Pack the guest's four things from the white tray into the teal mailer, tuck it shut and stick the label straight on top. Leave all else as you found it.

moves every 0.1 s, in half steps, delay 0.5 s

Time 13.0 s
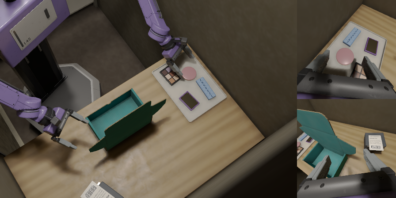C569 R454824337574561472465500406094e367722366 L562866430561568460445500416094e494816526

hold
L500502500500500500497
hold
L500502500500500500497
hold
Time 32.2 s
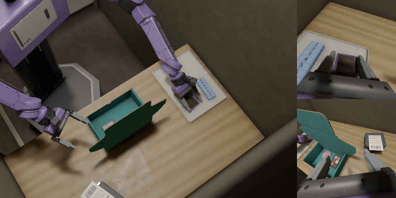C569 R454825337574561472465500406094e367722366 L570879387551565444426500433062e498823487

L500500500
L500496500500500500497
L500470500500500500497
L498438500500502500497
L494406501500502500497
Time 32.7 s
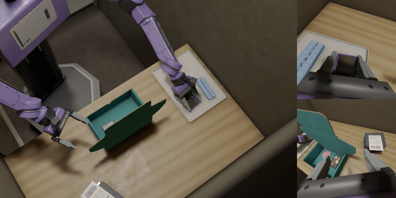C569 R454825337574561472465500406094e367722366 L570879387552564443426500433056e498823487

L480396502502502500497
L451402500502502502497e514472540
L418420500503504504497
L390446502503506504497
L372466501505508503497
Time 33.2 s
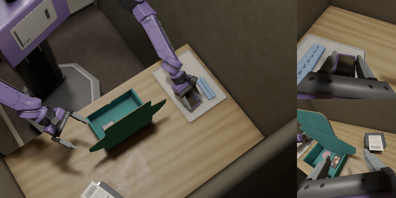C569 R454825337574562472465500406094e367722366 L570873387551564443426500433055e499822488

L363478499505508503497
L360482494505508505497
L360484485505508505497
L363486477505508505497e498506488
L366488462505508503497e497512466
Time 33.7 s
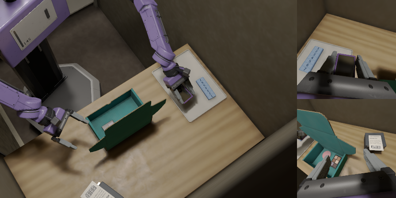C569 R454825337574562472465500406094e367722366 L557856388549566443424500435055e502816497

L369490449503506504497e495516446
L376490433503506504497e495514425
L385496425503504504497
L407518425502504502497
L431546430502504502497
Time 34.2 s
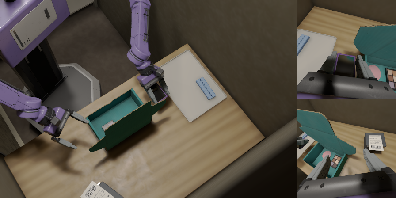C569 R454825337574561472465500406094e367722366 L529852385544569443421501439055e502815501

L467572446
L492586461
L509590474
L513586481e471540487
L510574488
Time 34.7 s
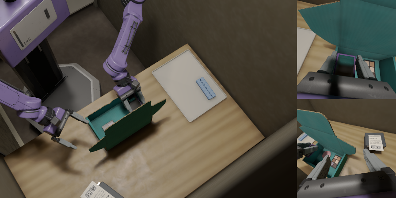C569 R454825337574561472465500406094e367722366 L505853371541571443419500442055e501818487

L507560493500500500514
L504538497
L502520500
hold
hold
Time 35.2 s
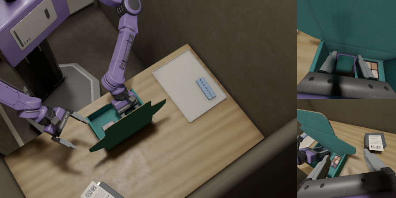C569 R454825337574562472465500406094e367722366 L504870364540571443418500443055e495824478

hold
L497472507
L494440511
L487402519
L489386529
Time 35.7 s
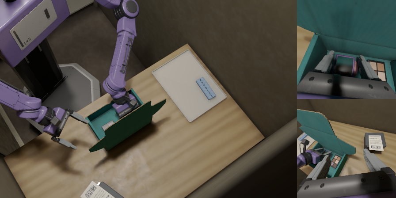C569 R454825337574561472465500406094e367722366 L504876363540571443418500443069e493828477

L510390541498500500500e534456538
L541410553e530464557
L579448559498502498500
L604482563498502498497
L619506562
L622516561498502498500
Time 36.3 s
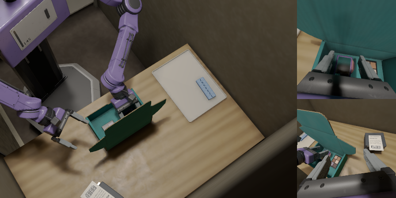C569 R454825337574561472465500406094e367722365 L503864366540571442418500443069e497823480

L622518561e500494563
L622518561498502498500
L622516561498502498500
L622518561497502496500
L624518561497502496500
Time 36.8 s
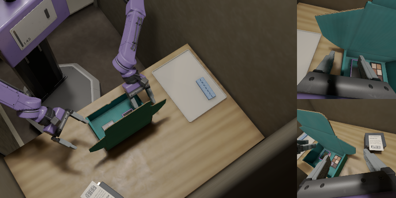C569 R454825337574561472465500406094e367722365 L518853377540570441417500444066e501817493

L624518561497502496497
L622516559496502499497e501492514
L622518559496502499500e500498502
L622520557496502499500e502502489
L620524551497502496500e503504473
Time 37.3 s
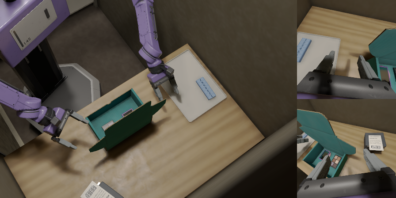C569 R454825337574561472465500406094e367722365 L543857390540569439416500445066e502815505

L610526539497504496500
L591528527497504496500
L558520513
L527510505498500498500
hold
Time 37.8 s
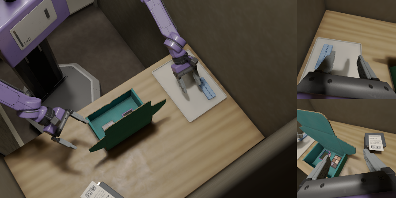C569 R454824337574561472465500406094e367722366 L568861402539567437415499447063e502813507

hold
hold
hold
L507522486
L515540474
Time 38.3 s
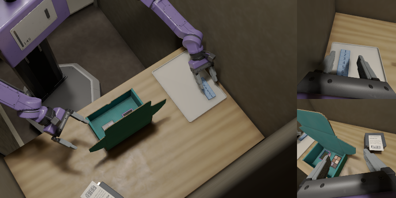C569 R454825337574562472465500406094e367722366 L586865407539565435414500449063e503815499

L521556463
L522558465
L516554470
L512544479500498500497
L506530489500498500497
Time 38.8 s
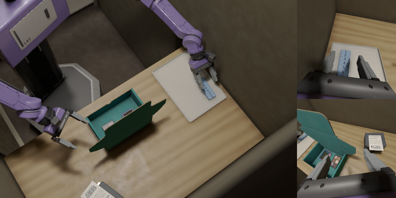C569 R454825337574561472465500406094e367722365 L586866407540565435415500448063e502815498

L503516495500498500497
hold
L500502500502500498497
hold
L500502500500500500497
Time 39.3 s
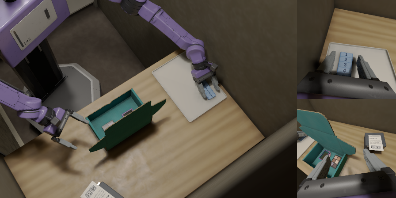C569 R454825337574562472465500406094e368722366 L590877401539565434414500448060e500817480

L500500500500500500500
L500500498500500500497
hold
L500500500500500500497
hold
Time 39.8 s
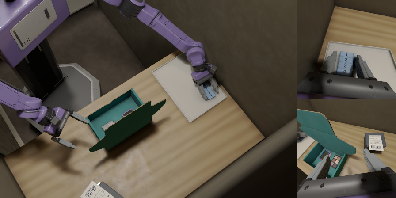C569 R454825337574561472465500406094e367722366 L590879400540565435415500448054e499817476

L500500500500500500497
L500500500
L500500500500500500497
hold
L500500502500500500497
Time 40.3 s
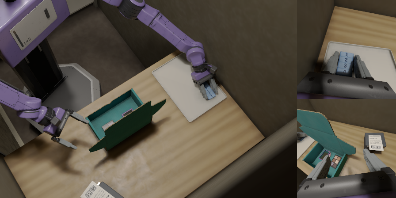C569 R454825337574561472465500406094e367722365 L590879400540565435415500448045e499817475

hold
L500496500500500500497
L500472500500500500497
L500440498500500500497
L493410497500500500497
L481396498500500500497
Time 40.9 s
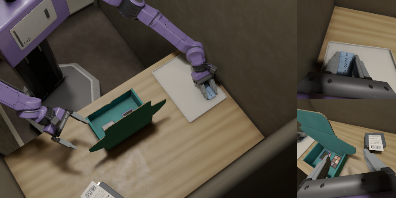C569 R454825337574561472465500406094e367722365 L590879400540565435415500448039e499817475

L452404493502500502497
L420422490503500504497
L391448483503498504497
L374470481505498503497
L365484476505498503497
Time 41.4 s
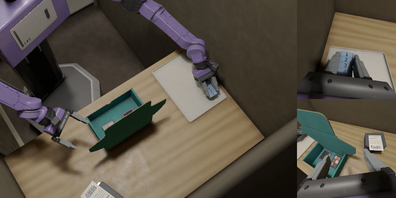C569 R454825337574562472465500406094e367722365 L590869400540564435415500448039e501815482

L362490475505498505497
L363492470505498505497
L364492464505498503497e496508509
L365492458505500503497
L368490453503500504500
